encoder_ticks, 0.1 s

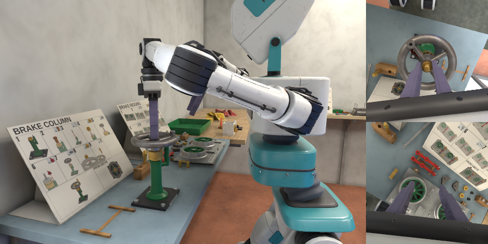R joints 127 68 -92 132 -81 96 44, 388 -271 1059, 42 -4 -91, 30 -94 18, 60. L joints 113 35 -89 95 -70 102 -104, 447 150 1041, 0 0 -100, -24 97 0, 25. Torso joints 302. Camera 226 901 1219, 17 -97 -18, -99 -17 -1
3497,2825,1007,3551,1128,3143,2547,60,3331,2441,1036,3125,1255,3209,866,25,302

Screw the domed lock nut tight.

3498,2825,1007,3551,1129,3143,2546,60,3299,2438,1079,3124,1233,3236,547,0,302
